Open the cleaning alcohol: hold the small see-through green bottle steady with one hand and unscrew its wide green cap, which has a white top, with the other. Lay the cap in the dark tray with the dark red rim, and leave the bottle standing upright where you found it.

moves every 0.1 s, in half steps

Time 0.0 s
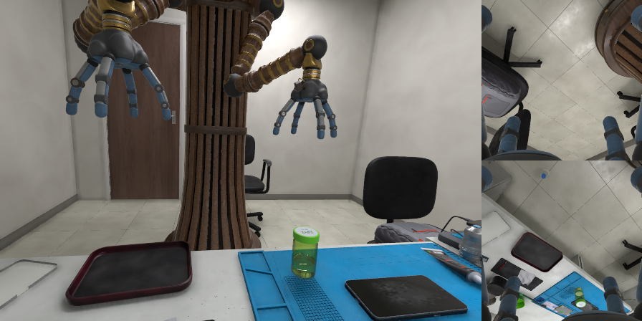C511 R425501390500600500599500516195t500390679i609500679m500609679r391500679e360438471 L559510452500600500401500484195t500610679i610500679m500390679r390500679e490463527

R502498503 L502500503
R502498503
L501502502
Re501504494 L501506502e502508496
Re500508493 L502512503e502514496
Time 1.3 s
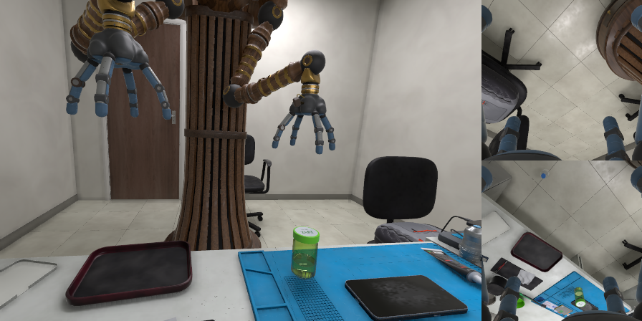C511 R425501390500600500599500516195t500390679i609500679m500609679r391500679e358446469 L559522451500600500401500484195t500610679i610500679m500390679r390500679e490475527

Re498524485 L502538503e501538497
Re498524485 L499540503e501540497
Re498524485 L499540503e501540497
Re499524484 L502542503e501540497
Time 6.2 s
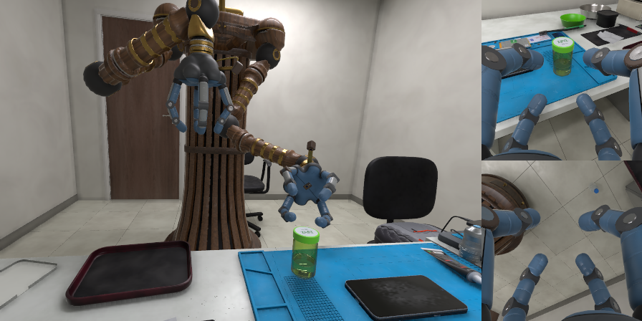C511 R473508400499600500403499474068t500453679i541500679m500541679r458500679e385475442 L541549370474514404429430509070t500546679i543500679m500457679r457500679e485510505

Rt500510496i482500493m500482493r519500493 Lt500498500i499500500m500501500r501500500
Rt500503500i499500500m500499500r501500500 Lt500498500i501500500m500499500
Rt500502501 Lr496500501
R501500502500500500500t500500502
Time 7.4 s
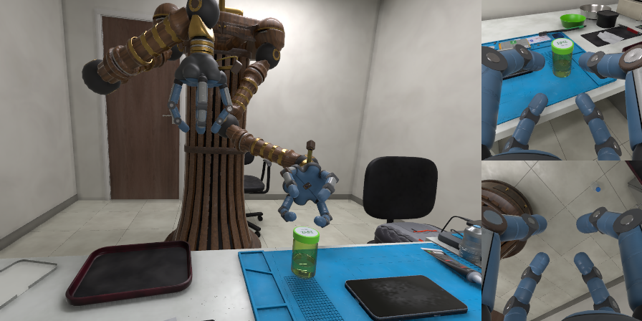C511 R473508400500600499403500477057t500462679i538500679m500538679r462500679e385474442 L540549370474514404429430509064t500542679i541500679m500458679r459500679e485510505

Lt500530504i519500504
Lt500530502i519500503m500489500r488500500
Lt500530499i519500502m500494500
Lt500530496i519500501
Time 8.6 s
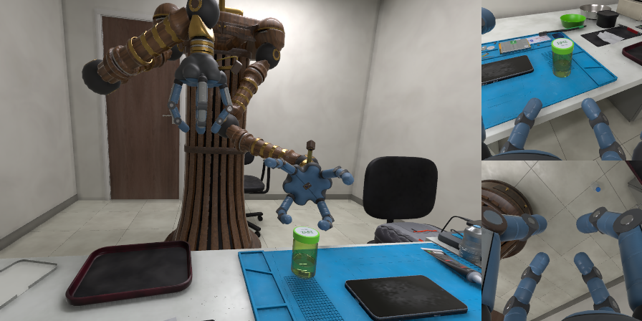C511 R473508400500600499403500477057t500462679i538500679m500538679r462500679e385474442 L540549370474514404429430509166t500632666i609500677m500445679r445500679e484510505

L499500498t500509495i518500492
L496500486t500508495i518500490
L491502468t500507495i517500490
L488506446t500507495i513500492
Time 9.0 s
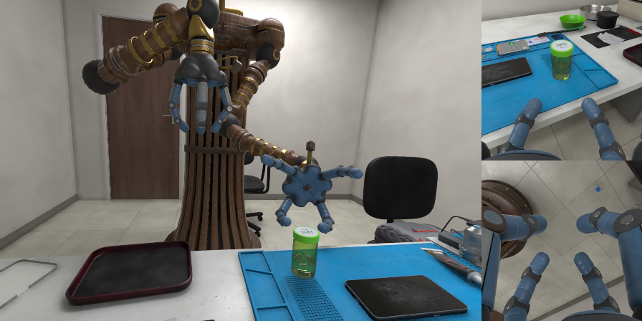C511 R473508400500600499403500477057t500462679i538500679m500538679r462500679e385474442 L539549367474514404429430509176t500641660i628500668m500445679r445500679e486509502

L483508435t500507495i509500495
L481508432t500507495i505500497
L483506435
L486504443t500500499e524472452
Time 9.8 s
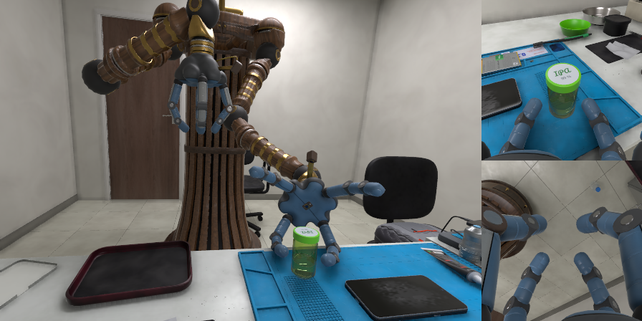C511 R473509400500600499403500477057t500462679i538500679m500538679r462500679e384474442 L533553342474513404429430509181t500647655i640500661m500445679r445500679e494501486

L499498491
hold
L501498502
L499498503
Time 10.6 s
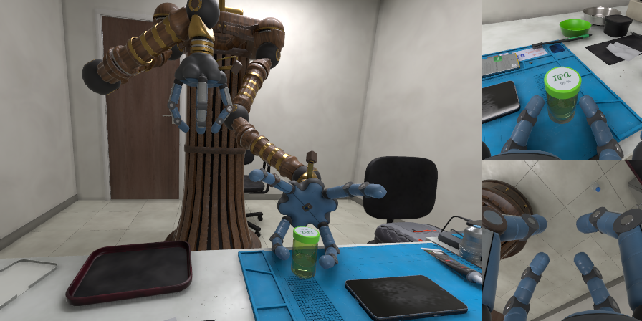C511 R473508400500600499403500477057t500462679i538500679m500538679r462500679e384474442 L532553340474514404429430509170t500641658i640500661m500451681r451500681e494500485

Lm500508502r508500502
Lm500508502r508500502
Lm500508501r508500501
Lm500508501r508500501
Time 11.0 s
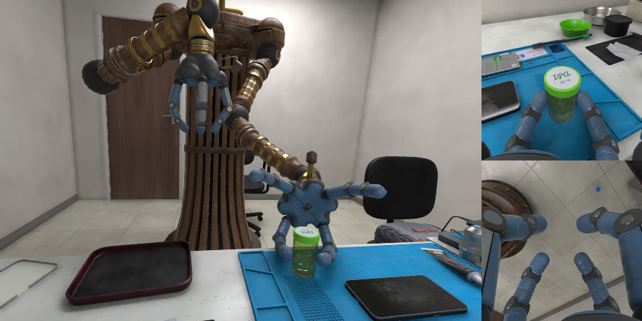C511 R473508400500600499403500477057t500462679i538500679m500538679r462500679e384474442 L532553340474514404429430509163t500641658i640500661m500459683r459500683e495500485

Lm500508501r508500501
Lm499508501r508499501
Lm497508501r508497501
Lm495508500r508495500
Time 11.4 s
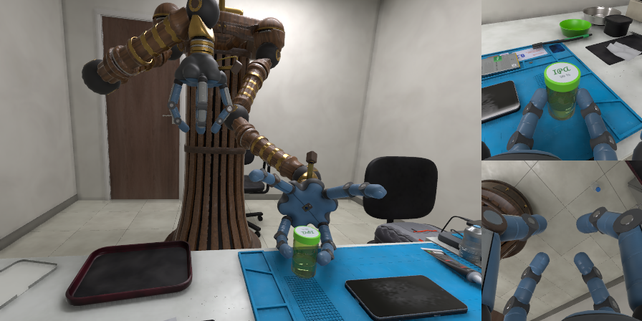C511 R473508400500600499403500477057t500462679i538500679m500538679r462500679e384474442 L532553340474514404429430509160t500641658i640500661m502461686r461502686e495500485

Lm494508500r508493500
Lm492508500r508492500
R504498500 L501494502
R512498497500504500500e508486490 L501488502
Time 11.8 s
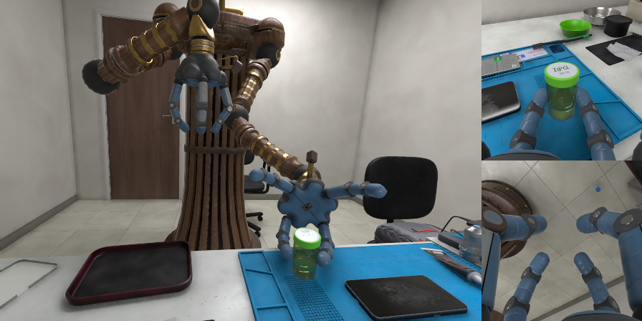C511 R473508400500600500403500478057t500462679i538500679m500538679r462500679e385474441 L532552340474514404429430509162t500641658i640500661m500460689r460500689e494500485

R526500489500508500500e513468480 L496480509
R541500479500514500500e522448467 L490476525
R555500470500518500500e537444465 L479478546498500501500
R563500465500520500500e556462472 L468488565495498503500
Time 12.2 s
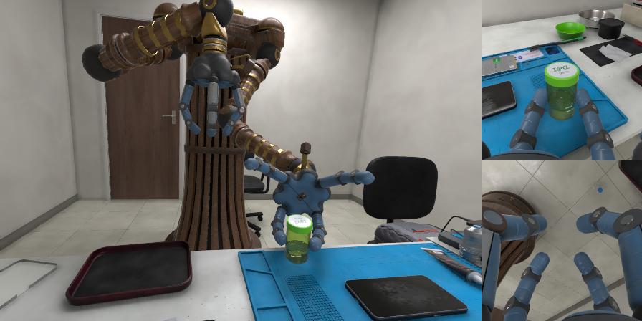C511 R481509395499600500401499487057t500462679i538500679m500538679r462500679e390465436 L530549345474514404429430509162t500641658i640500661m500460689r460500689e488502490

R568502462499522498500e569476478 L459496578492498503500
R570504461499522498500 L456500584491498501500
R570502461497522499500 L454498585492498503500e448512571
R570502461497522499500 L455500583492498503500
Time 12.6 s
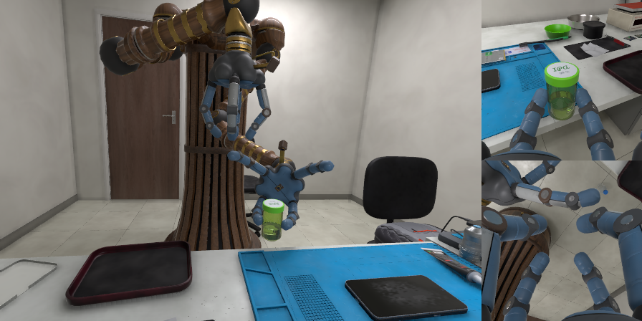C511 R498510385499600501400499506057t500462679i538500679m500538679r462500679e405460432 L519548365476508403430429511162t500642658i640500661m500460689r460500689e475506507

R567502463496522498500 L458500576492498503500
R558502468496520498500 L466500566494498501500
R546500476497516499500 L474500552494500501500
R533500484497510499500 L482500532
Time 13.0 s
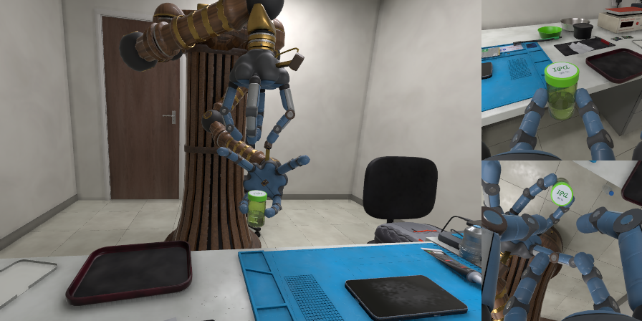C511 R509511378499600501402499519057t500462679i538500679m500538679r462500679e420456431 L513548378477504403430429513162t500642658i640500661m500460689r460500689e466506520

R518500491 L490500518
R506500499497502499500 L495498508498500501500
R501498502
R499498503499500498500
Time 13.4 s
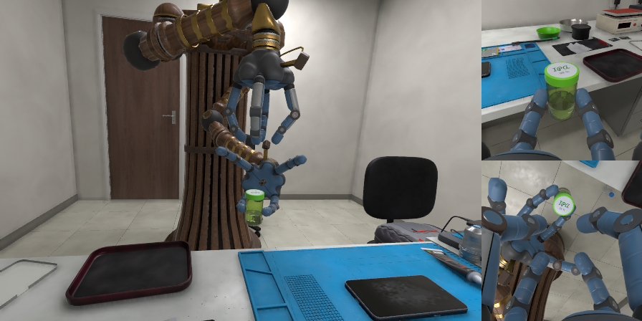C511 R511511377499600500402499521057t500462679i538500679m500538679r462500679e423455431 L512548379477503403431429514162t500642658i640500661m500460689r460500689e465506522

hold
R501504502e503496498
R501518502e504500500
R502536499500502500500
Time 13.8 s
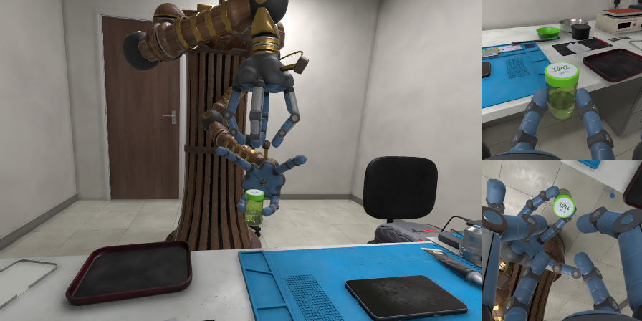C511 R511514377500600500402500521057t500462679i538500679m500538679r462500679e422456431 L512548379477503403431429514162t500642658i640500661m500460689r460500689e465506522

R500560496500504500500
R500576496
R500580496e510528512
R501576497
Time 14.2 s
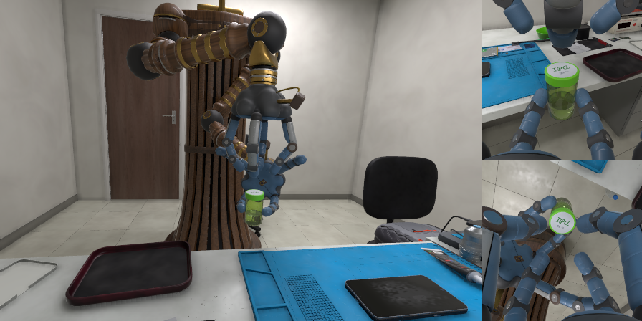C511 R511528375500600500403499522057t500462679i538500679m500538679r462500679e424462433 L512548379477504403431429514162t500642658i640500661m500460689r460500689e465506522

R500566500
R500556504
R499542503
R499532503
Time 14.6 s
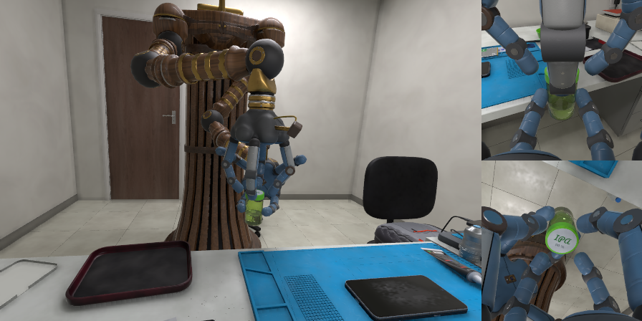C511 R511542375500600500403500522057t500462679i538500679m500538679r462500679e426467436 L512548379477504403431429514162t500642658i640500661m500460689r460500689e465506522

R501520502
R501510502
hold
hold
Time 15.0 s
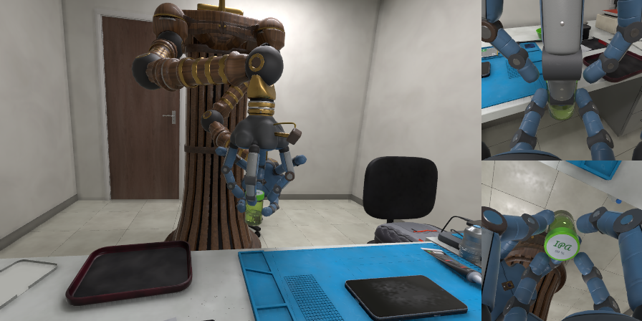C511 R511544375500600500403500522057t500462679i538500679m500538679r462500679e426469436 L512548379477503403431429514162t500642658i640500661m500460689r460500689e465506522

hold
hold
hold
R500496504
hold
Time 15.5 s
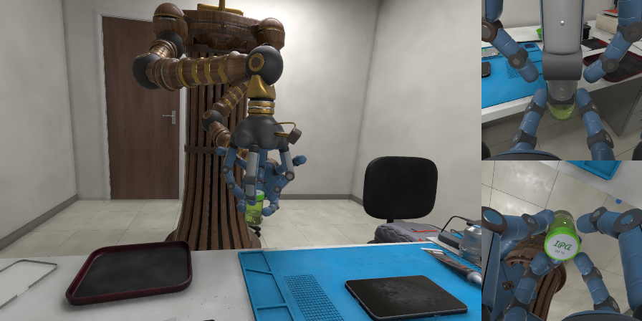C511 R511544375500600500403500522057t500462679i538500679m500538679r462500679e426469436 L512548379477503403431429514162t500642658i640500661m500460689r460500689e465506522

hold
hold
Rt500504500i495500500m500495500r505500500
hold
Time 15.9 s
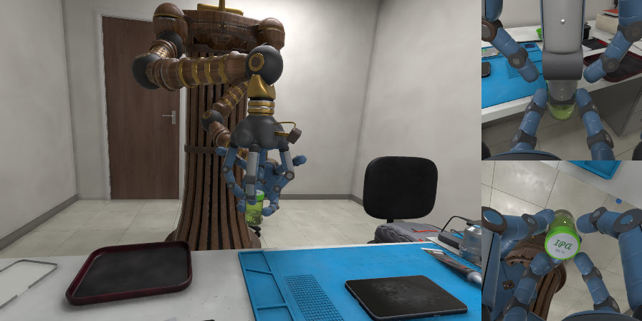C511 R511544375500600500403500522055t500462679i538500679m500538679r462500679e426469436 L512548379477503403431429514162t500642658i640500661m500460689r460500689e465506522

Rt500504500i495500500m500495500r505500500
Rt500504500i495500500m500495500r505500500
Rt500504500i495500500m500495500r505500500
Rt500504500i495500500m500495500r505500500
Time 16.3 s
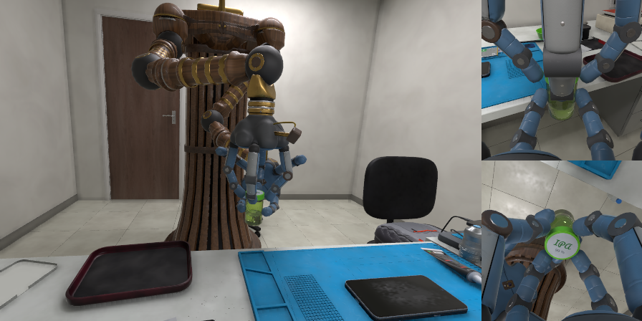C511 R511544375500600500403500522044t500468679i531500679m500532679r469500679e426469436 L512548379477503403431429514162t500642658i640500661m500460689r460500689e465506522

Rt500504501i494500500m500499500r506500500
Rt500501499i496500498m500496498r503500498
Rt500507496i488500494m500487494r511500494
Rt500512493i480500489m500479489r519500489
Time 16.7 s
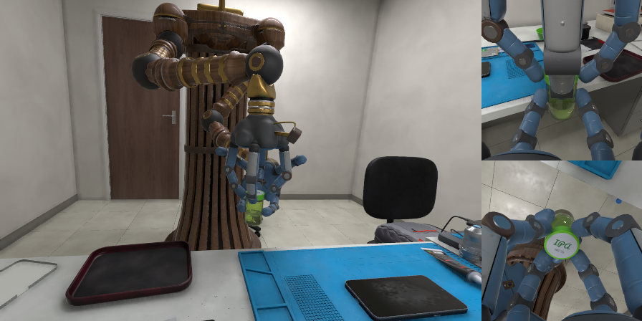C511 R511544375500600500403500522041t500470679i530500679m500530679r470500679e426469436 L512548379477503403431429514162t500642658i640500661m500459689r460500689e465506522

Rt500514493i477500488m500477488r522500488 L499498503
Rm500478489r521501489
Rr521501490
hold
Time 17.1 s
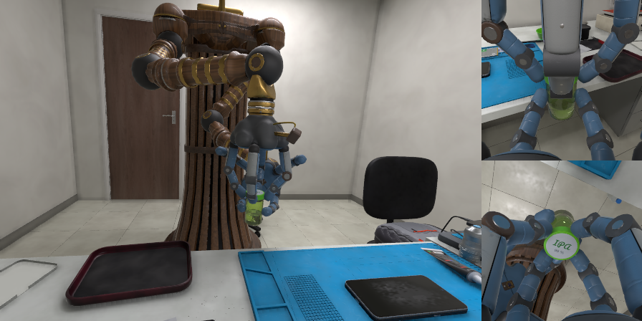C511 R511544375500600500402500522038t500470678i529500679m500529678r471499678e426469436 L512548379477503403431429514162t500642658i640500661m500459689r461500689e465506522

hold
Lm500492500r492500500
hold
Lm499492499r492500499
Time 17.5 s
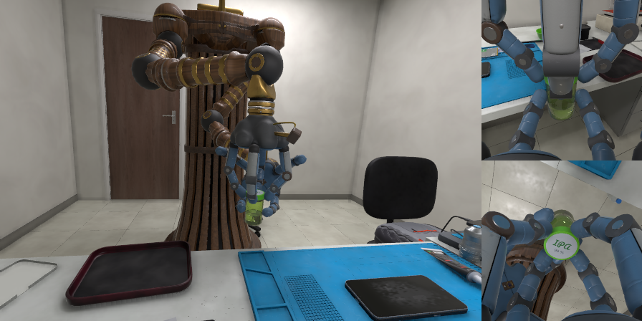C511 R511544375500600500402500522038t500470678i529500679m500529678r471499678e426469436 L512548379477503403431429514165t500642658i640500661m501457689r459500689e465506522

Lm499492499r492500499
Lm500492499r492500499
R499498503 Lm500492499r492500499
Lm500492498r492500498
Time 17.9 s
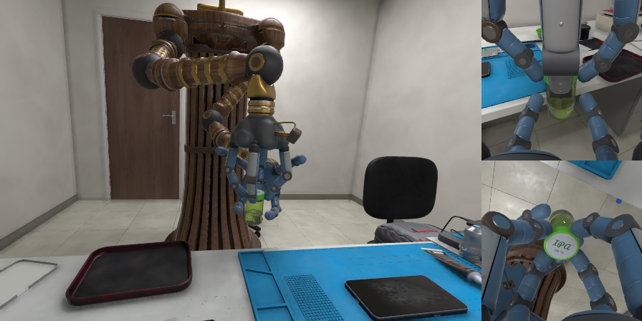C511 R511544375500600500403500522038t500470678i529500679m500529678r471499678e426469436 L512548379477503403431429514174t500642658i640500661m500447688r449500688e465506522

Lm500492498r492500498
Lm500492498r492500498
Lm500492498r492500498
Lm500495498r495500498
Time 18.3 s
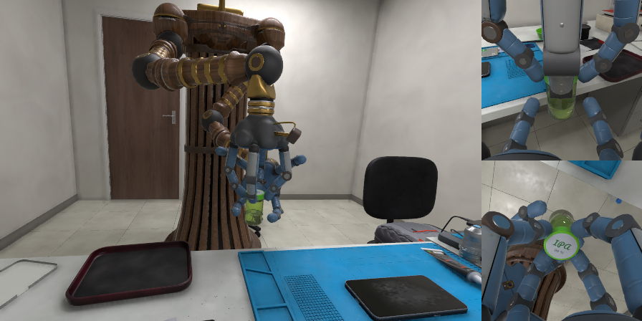C511 R511544375500600500403500522038t500470678i529500679m500529678r471499678e426469436 L512548379477503403431429514184t500642658i640500661m500437685r439500685e465506522

Lm500499498r498500498
L501500502m500502498r502500498
L500508500493500500500m500504498r503500498
L499518498485500502500m500504498r504500498
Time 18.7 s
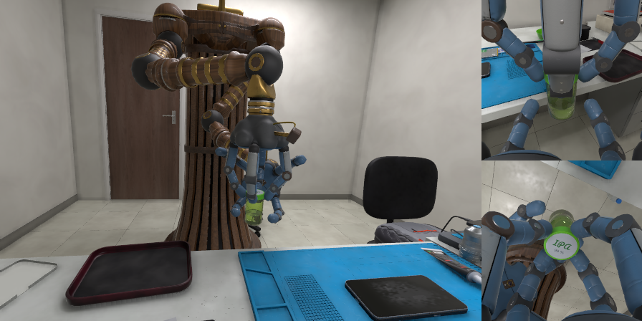C511 R511544375500600500403500522038t500470678i529500679m500529678r471499678e426469436 L511549379477502403431430515184t500642658i640500661m500438683r439500682e466507522

L500530496475500506500m500504498r504500498
L501540494467500507500m500504497r505500497
L502538496463500509500m500505497
L502532496466500510500m500503498
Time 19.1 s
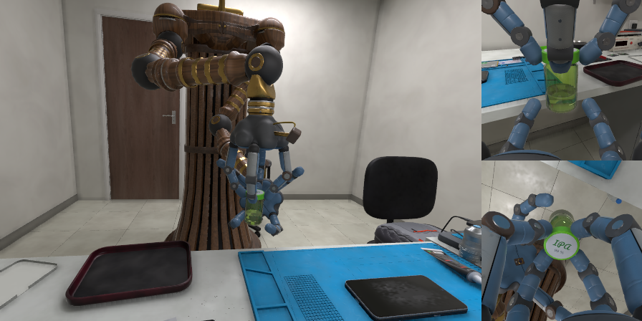C511 R511544375500600500403500522038t500470678i529500679m500529678r471499678e426469436 L511555378477482404433431529179t500642658i640500661m500443680r444500680e478512515

L501520497474500507500
Rt500514493i478499488m500480490r521502489 L501510502482502504500
L499500503491502501500
hold
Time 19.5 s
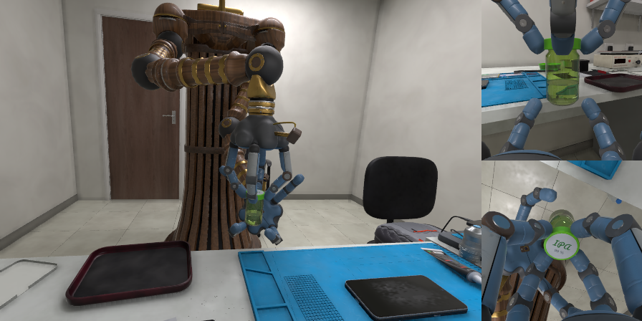C511 R511544375500600500403500522038t500471678i529500678m500529678r471500678e426469436 L512559377479463409437434541177t500642658i640500661m500445679r445500679e488513508

hold
hold
R497490502502502499500 L498492504497500499500t500481514i478500514m500502500r502500500
R493480504504502495500e490490495 L494482506493500497500t500460521i462500518m500505500r505500500
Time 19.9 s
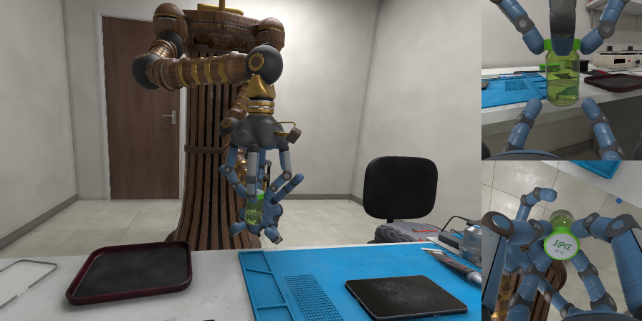C511 R511544376500600500403500523038t500471678i529500678m500529678r471500678e426469436 L511558377479463410436435542173t500638661i636500663m500445679r445500679e488513508

R484464505508500490500 L489466509488500496500t500460518i461500516
R475448506513500487500 L487450513481502496500t500470508i473500507m500505500r505500500
R468432509519500481500 L483434518474504493500t500481501i483500502m500505500r505500500
R466422510521500477500 L479422520469506491500t500485500i487500500
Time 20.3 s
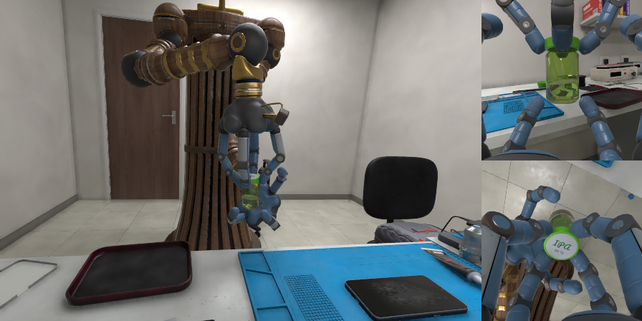C511 R506533377510599509403508523038t500471678i529500678m500529678r471500678e417468435 L508548380475453415434444550123t500594679i596500679m500451679r451500679e486513509

R463418509523500476500e457488492 L479416520466508491500t500485500i488500500m500503500r503500500
R462416512526500477500e462486493 L479414520466508491500t500485500i488500500
R462416512526500477500e468488494 L479412520466510491500t500484500i487500500
R464418511525498475500e472490496 L479414520467514492500t500487500i487500500
